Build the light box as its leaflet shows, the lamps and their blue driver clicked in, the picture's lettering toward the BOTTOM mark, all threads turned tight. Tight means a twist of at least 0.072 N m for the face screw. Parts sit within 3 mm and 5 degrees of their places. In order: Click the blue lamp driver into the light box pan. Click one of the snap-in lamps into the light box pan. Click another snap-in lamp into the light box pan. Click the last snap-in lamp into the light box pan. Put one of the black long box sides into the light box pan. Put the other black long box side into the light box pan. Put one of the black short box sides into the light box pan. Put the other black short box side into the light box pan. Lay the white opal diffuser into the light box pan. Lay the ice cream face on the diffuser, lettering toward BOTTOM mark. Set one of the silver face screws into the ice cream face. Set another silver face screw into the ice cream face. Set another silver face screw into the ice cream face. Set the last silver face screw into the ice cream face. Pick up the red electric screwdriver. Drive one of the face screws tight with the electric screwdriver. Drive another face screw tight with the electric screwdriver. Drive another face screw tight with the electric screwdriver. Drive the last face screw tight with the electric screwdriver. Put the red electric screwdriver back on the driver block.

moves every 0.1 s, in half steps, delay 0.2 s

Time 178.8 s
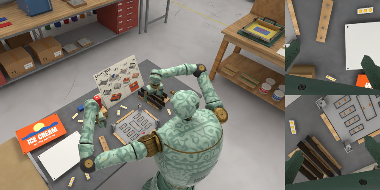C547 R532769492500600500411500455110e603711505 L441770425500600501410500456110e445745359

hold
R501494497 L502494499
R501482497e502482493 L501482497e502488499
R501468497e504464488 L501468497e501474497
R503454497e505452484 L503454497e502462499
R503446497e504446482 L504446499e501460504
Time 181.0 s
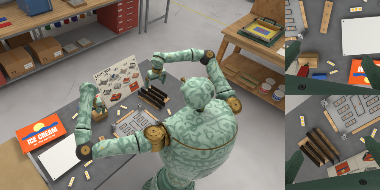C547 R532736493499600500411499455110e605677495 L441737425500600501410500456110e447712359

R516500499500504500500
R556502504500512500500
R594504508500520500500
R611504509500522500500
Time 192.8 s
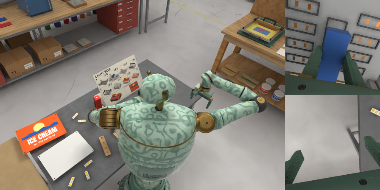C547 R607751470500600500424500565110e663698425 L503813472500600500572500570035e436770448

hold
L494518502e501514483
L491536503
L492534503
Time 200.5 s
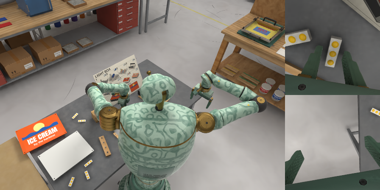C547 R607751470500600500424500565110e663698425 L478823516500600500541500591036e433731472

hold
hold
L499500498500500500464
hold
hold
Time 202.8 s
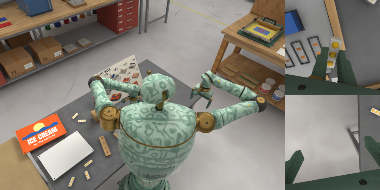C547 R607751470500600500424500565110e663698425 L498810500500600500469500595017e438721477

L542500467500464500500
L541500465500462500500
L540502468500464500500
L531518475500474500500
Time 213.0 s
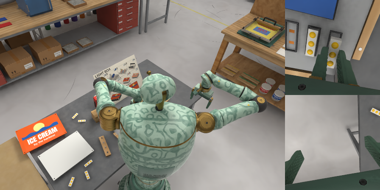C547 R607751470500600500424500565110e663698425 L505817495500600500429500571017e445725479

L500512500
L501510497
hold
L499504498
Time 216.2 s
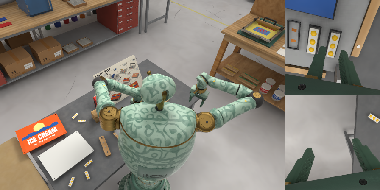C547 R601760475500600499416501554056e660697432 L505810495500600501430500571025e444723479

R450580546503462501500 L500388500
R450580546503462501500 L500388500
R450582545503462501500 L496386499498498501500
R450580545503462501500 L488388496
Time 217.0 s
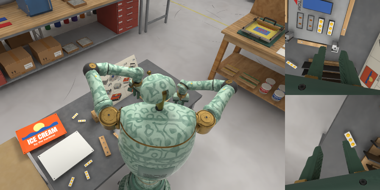C547 R581794495500600499400501502037e639706463 L501764493500600501430500571025e436692473

R457578540503464501500 L409452461
R474550524503476501500 L401472458
R490518508 L396486455
L395494453
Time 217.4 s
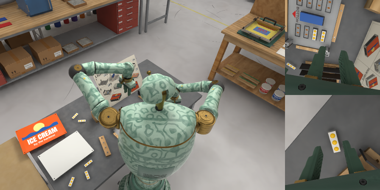C547 R571811503500600499403500477037e626717472 L484751486501600501430500571025e420686461

L395498453
L396500455
L401500458
L438500473
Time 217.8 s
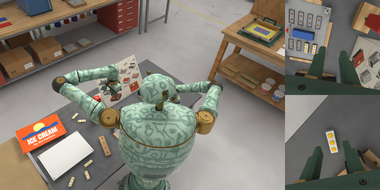C547 R571812504500600500403500475037e624718473 L462750477501600501430500571025e402692442

hold
hold
R503500501
hold
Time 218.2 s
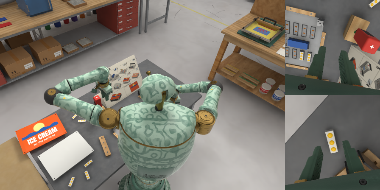C547 R571812504500600500403500476037e624718473 L452750472501600501430500571025e394699428

hold
R499498498 L497498497
hold
hold
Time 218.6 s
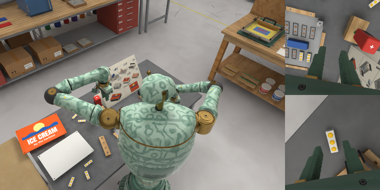C547 R571812504500600500403500475037e624718473 L452750473500600500430500571025e395699429

hold
R501526510
R500554519500502500500
R500560513
R499548504
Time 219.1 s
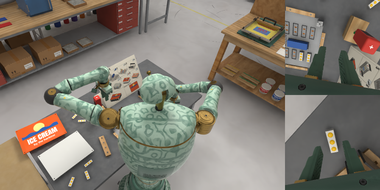C547 R571813505500600500403500475037e624719473 L451750472500600500430500571025e394699428

R500530500
R500514500
hold
hold
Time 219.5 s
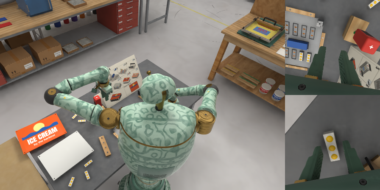C547 R571824506500600500403500476037e620727474 L451750472500600500430500571025e394699428

hold
R502500499500500500463
hold
hold
R499498498
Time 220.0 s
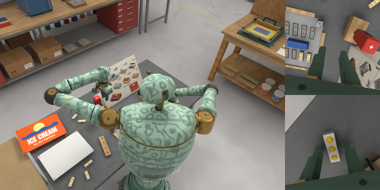C547 R571824507500600500403500476035e620727474 L451750472500600500430500571025e394699428

hold
hold
hold
R500456500500506500500
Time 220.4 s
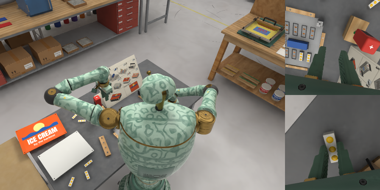C547 R571824506500600500403500476017e620727474 L451750472500600500430500571025e394699428

R499414498500512500500
R493400492500522500500
R482412485497530499500
R468438473497536499500
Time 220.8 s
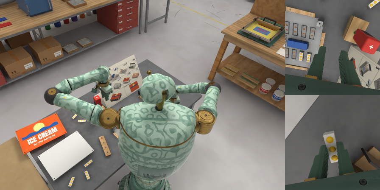C547 R571813506500600501402500482017e622721474 L451750472500600500430500571025e394699428

R453462461500538500500
R439482451500536500500
R431492445500536500500
R424498439500536500500
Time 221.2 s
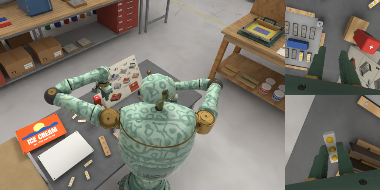C547 R563802500500600501400500508017e623714474 L451750472500600500430500571025e394699428

R424500437500536500500
R422500438500536500500
R422498438500538500500
R424500437500538500500
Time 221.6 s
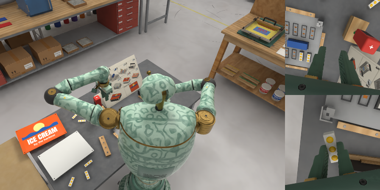C547 R547801488501600500406501534017e614716477 L451750472500600500430500571025e394699428

R427504440501536502500
R440524453501536502500
R456544464501534502500
R479560482500526500500
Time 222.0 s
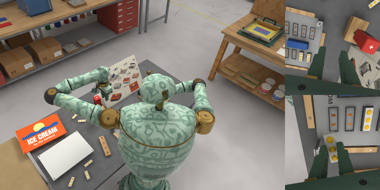C547 R531802475500600500419500558017e600721480 L451750472500600500430500571025e394699428

R494564494500516500500
R500544500
hold
hold
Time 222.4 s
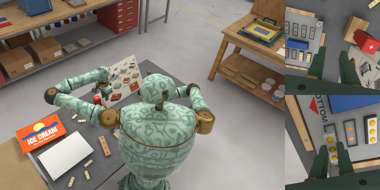C547 R527815472501600500430501571017e593733479 L451750472500600500430500571025e394699428

hold
R502520499499500503500
R501540497
R501536497499500503500
R502520499
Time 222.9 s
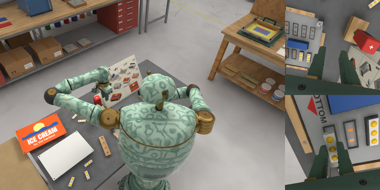C547 R527817472500600500430500571017e593734478 L451750472500600500430500571025e394699428

R502512499
R500512500
hold
hold
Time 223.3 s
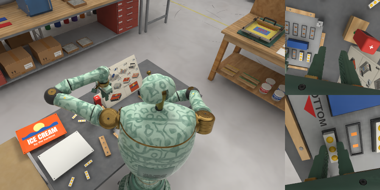C547 R527822472499600499430500571017e593738477 L451750472500600500430500571025e394699428

R499506498
R499512498
R499516498
R499520498
R499520498
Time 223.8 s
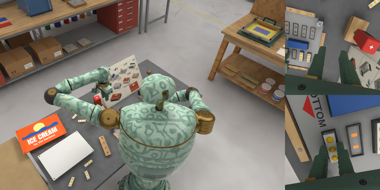C547 R527823472499600500430500571017e593738477 L452750472500600500430500571025e394699428

hold
hold
R499506498
R499494498
R499492498
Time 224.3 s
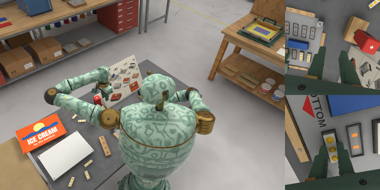C547 R527824472499600500430500571017e593738477 L452750472500600500430500571025e394699428

hold
hold
hold
R500494500501500502510
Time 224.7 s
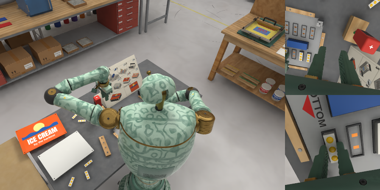C547 R527823472499600499430500571017e593738477 L451750472500600500430500571025e394699428

R500496500501500502508
hold
hold
hold
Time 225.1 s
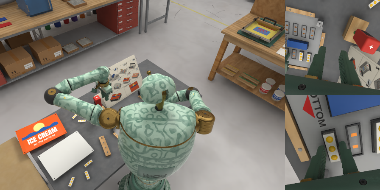C547 R527823472499600500430499571025e593738477 L451750472500600500430500571025e394699428

hold
R499500498
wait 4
R502454499 L463526504500496500511
R502408499 L425554511500490500500
R499388498 L406568511498488501500
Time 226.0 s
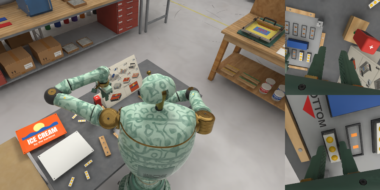C547 R527823472499600499430499571025e593738477 L451750472500600500430500571025e394699428

R499390498499498498500 L405570511499490503500
R502390499 L409568512501490502500
R504388499499500498500 L409568512501490502500
R502388499e510432503 L407568513501490502500
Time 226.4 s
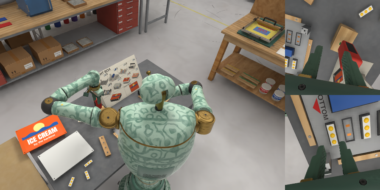C547 R527802472498600500430499571025e596724480 L434763475501600499425501566036e391709418

R504390499e510436499 L407568513501488502500
R512390498e515434495 L407568513503488501500
R525390498e530430490 L406568511503490501500
R546400497499500498500e549436483 L406568511501490502500
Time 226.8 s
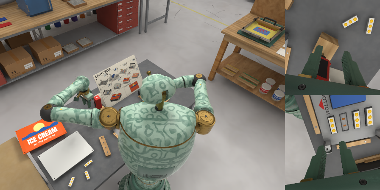C547 R527779472499600500430499571025e598710481 L415777479501600499420501560036e390714412

R565412499e564444478 L407566513501490502500
R584432499e585460469 L412570513501490502500
R597450499 L418574513503488501500e507502538
R605470498 L437586509503488503500e509512545
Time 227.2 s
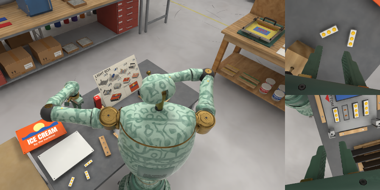C547 R538756472499600500430499571025e613695476 L394794482501600499415501553036e390714416

R609486499 L459592503501490504500e512522549
R613494497 L480560503
R613498497 L494522500503498501500
R613498496
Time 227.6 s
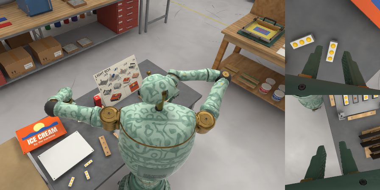C547 R560751472499600500430499571025e635694464 L382812484500600499411501546036e393717425

R613498496 L502498499
R613500497
R611500498
R611500498
